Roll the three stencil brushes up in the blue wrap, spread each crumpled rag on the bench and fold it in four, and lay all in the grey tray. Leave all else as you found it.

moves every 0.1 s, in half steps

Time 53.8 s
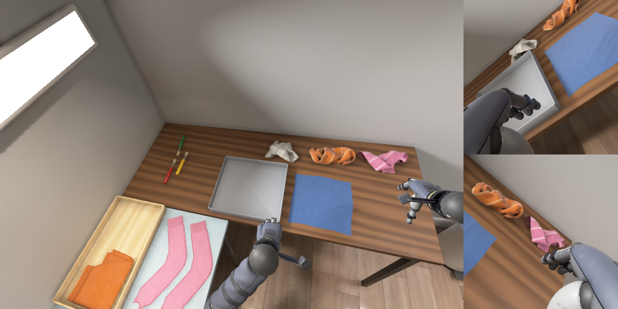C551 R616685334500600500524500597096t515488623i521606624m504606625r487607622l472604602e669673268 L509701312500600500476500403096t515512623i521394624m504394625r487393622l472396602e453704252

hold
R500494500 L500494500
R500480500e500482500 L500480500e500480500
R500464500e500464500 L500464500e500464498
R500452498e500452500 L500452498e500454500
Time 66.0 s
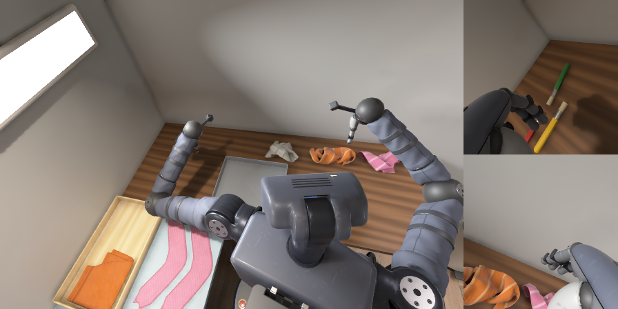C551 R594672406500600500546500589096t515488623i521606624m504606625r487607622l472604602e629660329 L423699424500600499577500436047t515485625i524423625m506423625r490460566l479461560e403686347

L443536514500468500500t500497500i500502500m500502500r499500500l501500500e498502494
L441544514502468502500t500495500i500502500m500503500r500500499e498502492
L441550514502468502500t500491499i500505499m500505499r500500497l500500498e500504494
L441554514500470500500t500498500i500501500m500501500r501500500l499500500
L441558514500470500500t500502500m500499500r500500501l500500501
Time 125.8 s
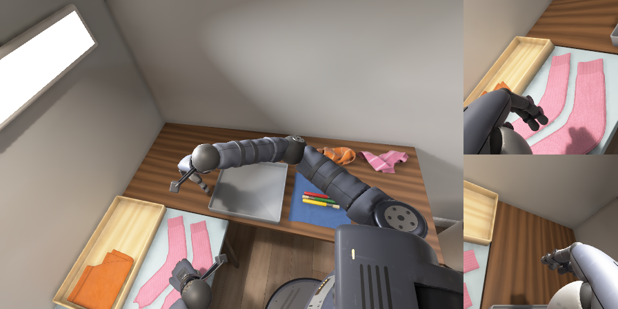C551 R446659353501600500425501566096t515488623i521606624m504606625r487607622l472604602e530647368 L441702288500600500575500434045t515483624i523424626m507424626r490459566l479461560e422633202

R508496500 L506496500 B500500461
B500500453
B500500445
L500502502500502500500 B500500439
L502500500 B500500433
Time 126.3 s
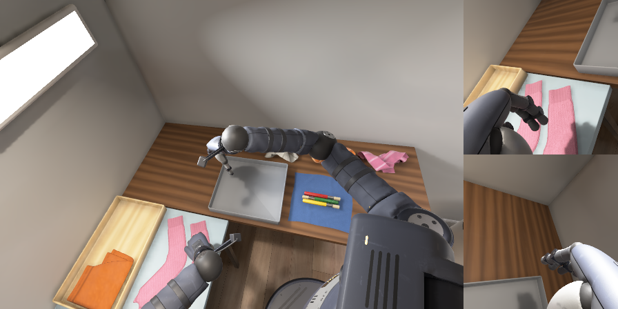C551 R470658372500600500440500580096t515488623i521606624m504606625r487607622l472604602e552647370 L452701310500600500560500420045t515483624i523424626m507424626r490459566l479461560e416633226

R504498500 B500500428
L502498500 B500500423
B500500420
R502500500 B500500417
B500500416
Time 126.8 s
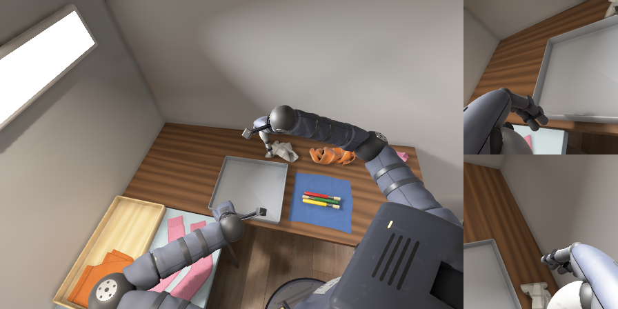C551 R511658391500600500466500594096t515488623i521606624m504606625r487607622l472604602e588647366 L475701337500600500534500406045t515483624i523424626m507424626r490459566l479461560e416633266

B500500416
B500500418
B500500420
L500500500 B500500423
B500500427
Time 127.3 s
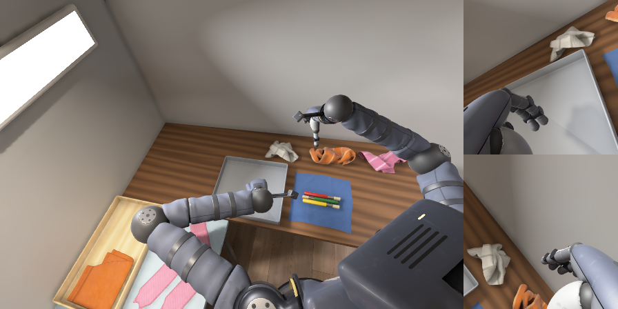C551 R555658397500600500495500600096t515488623i521606624m504606625r487607622l472604602e622647350 L505701356500600500505500400045t515483624i523424626m507424626r490459566l479461560e428633306

B500500432
B500500438
R498500500 B500500445
L498500498 B500500453
R496500500 B500500462
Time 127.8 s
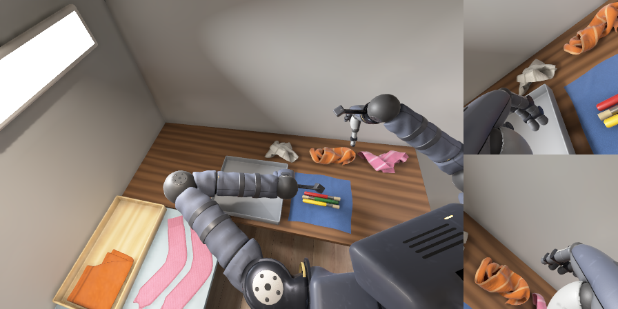C551 R586658394500600500516500599096t515488623i521606624m504606625r487607622l472604602e643647333 L529701364500600500484500401045t515483624i523424626m507424626r490459566l479461560e444633332

B500500470
L498500500 B500500479
B500500488
R496498500 L496500500
hold
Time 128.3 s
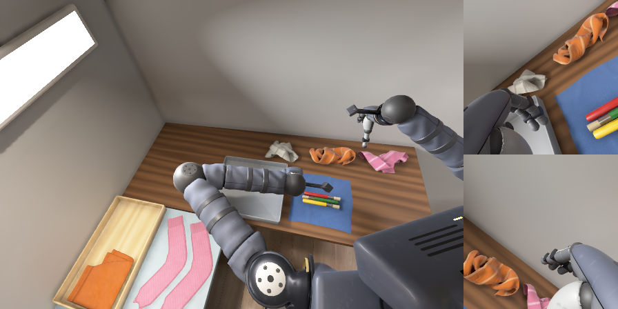C551 R594658392500600500521500598096t515488623i521606624m504606625r487607622l472604602e648647326 L535701365500600500478500402045t515483624i523424626m507424626r490459566l479461560e450633339

hold
R500500500
hold
hold
hold
hold
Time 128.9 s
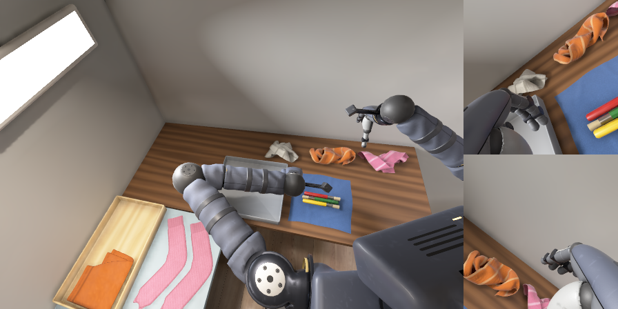C551 R593658392500600500521500598096t515488623i521606624m504606625r487607622l472604602e648647327 L534701365500600500478500402045t515483624i523424626m507424626r490459566l479461560e450633339

Rr500499500
Ri501500500m501500500r500482501l500495503
Ri502500500r501452490l503467506
Ri502500500m502500500r502438461l507440489
Rr502456449l507443460
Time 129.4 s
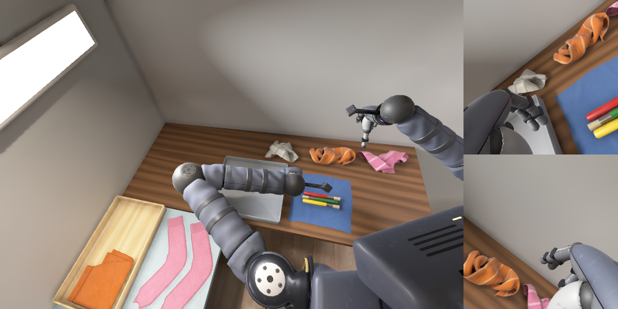C551 R593658392500600500521500598096t515488623i523605624m506606625r489547598l477555601e648647327 L534701365500600500479500402045t515483624i523424626m507424626r490459566l479461560e450633339

Rl502471455
Rr501498481
Rl500501489
R500500498i501499500r500500495l501500495
R500508490t500501500m500499500 L500500498
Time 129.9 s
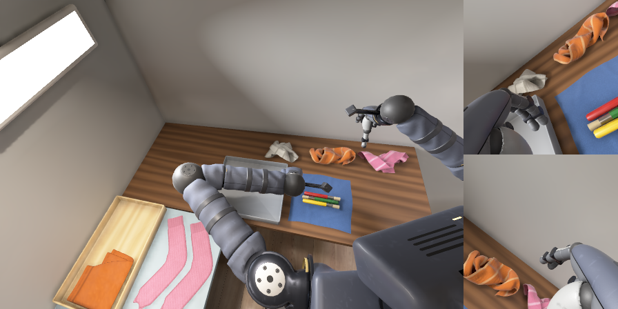C551 R593658391500600500521500598096t515488623i524605624m506606625r490540567l478539560e648647327 L534701365500600500479500402045t515483624i523424626m507424626r490459566l479461560e450633339

R503520476500498500500t500503501i500497501m500497500 L498502496500502500500
R503534462500496500500t500504501i500496501m500498500 L498506492500504500500
R504542450500494500500t500511503i499490502m500494501r500500498l500500498 L498508490500506500500
R502548446500494500500t500504501i500496500m500495500r500500501l501500500 L498508490500506500500
R502550446500496500500t500503501i500500501m500499500r500500501l500500501 L498510488500506500500
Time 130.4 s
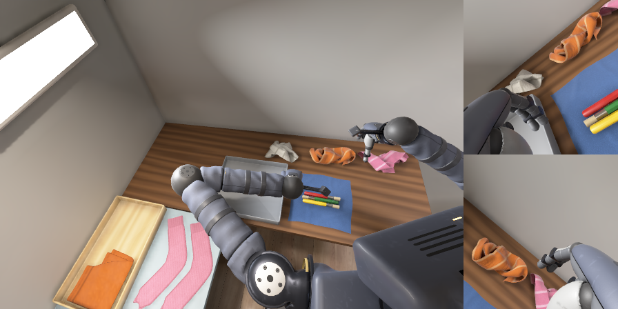C551 R594669380500600501517499599088t515496625i523597626m506600626r490540566l479539559e654654322 L534703363500600500474501403045t515483624i523424626m507424626r490459566l479461560e448634338

R500550448498496500500t500510501i500497500m500496500r500500499l500500499 L498512488500506500500
R500550448498494500500t500501499i500497499m500496499r500501500l500500501 L498512488500506500500
R498552450500494500500i500498499m500496500 L498514490500506500500
R498552450500494500500t500498498i500498499m500495500r500500501l500500501 L500514488500506500500
R498554452498494500500t500502499i500495500m500495500 L500516488500506500500
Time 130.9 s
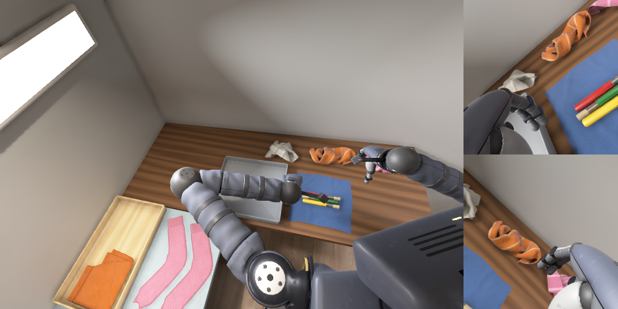C551 R594682366500600501512499599080t515499624i523594625m506594625r490540566l478539560e660664316 L534706360500600501469501405045t515483624i523424626m507424626r490459566l479461560e447637337

R496554454498494500500t500505500m500495500e519526475 L498516488500506500500
R494554454500496500500t500506500i500495500m500495500 L498518488500506500500
R494554456500494500500i500498500m500498500 L498518488500506500500
R492554456t500514500i500493500m500494499r500500498l501500498 L498518488500506500500
R492556456498494500500t500505500m500495500r500500501l501500500 L500518488498506500500t500499500
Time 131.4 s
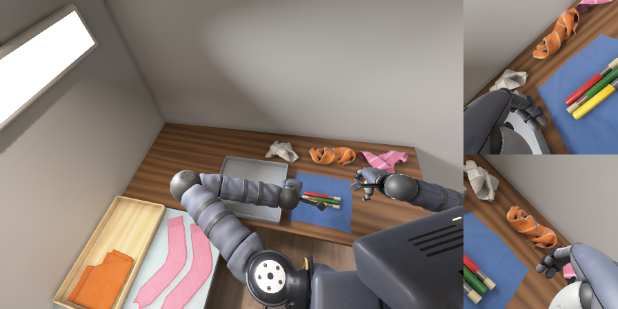C551 R592697354500600500507500600061t515510624i523585625m506587625r490540565l479539559e665672309 L533711357500600500464500407045t515483624i523424626m507424626r490459566l479461560e446640337

R490556458498494500500t500505500m500495500r500500501 L500518488498506500500
R490556460498494500500t500503500i500495500m500495500r500500501l500500501 L501522486498508502500i500501500m500501500
R489558462498494500500m500495500 L503524486498508502500t500499500e504502506
R489560462498492500500t500504500i500495500m500495500 L505524486498510502500e508506506
R487560464498492500500t500504500i500496500m500496500 L505526486498510500500t500499500i500501500m500501500e504512504
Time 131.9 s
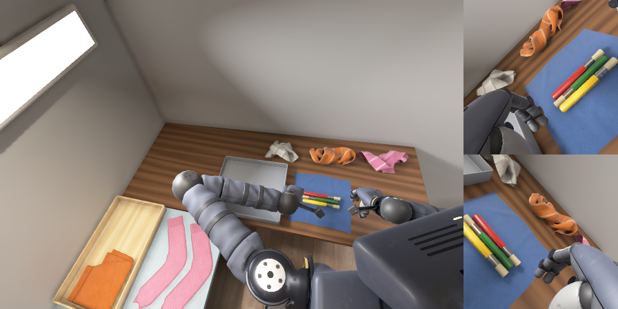C551 R589713344500600499501501600049t515515624i523578625m506579625r490540566l479539560e666681301 L534718353499600498457498410042t515482624i523424626m507424626r490459566l479461560e447641337

R485558465496494500500t500504500i500495500m501495500 L505528486498508500500
R489548472496496500500t500504500 L502524488498506500500t500499500i500501500
R491538478498496500500t500507499i500496499m500497499r500500499l500500499 L502518490498506502500
R496520488t500501500i500499500m500499500r500500499l501500500 L502510494
Rt500504500i500498500m500498500
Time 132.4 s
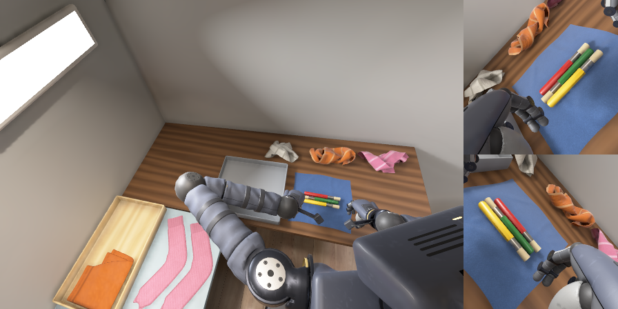C551 R587722338501600497497503600038t515521624i523573625m506575625r490540566l479539559e666686297 L535722350498600497452496412041t515481624i523425626m506425626r490459566l479461560e448644338

R500500500t500498501i500501501m500500501r500500501
Rt500498500
R498502500 L500500500
R496510502t500499500 L500508502
R492520502e496504504 L500518506
R486528503 L498530508
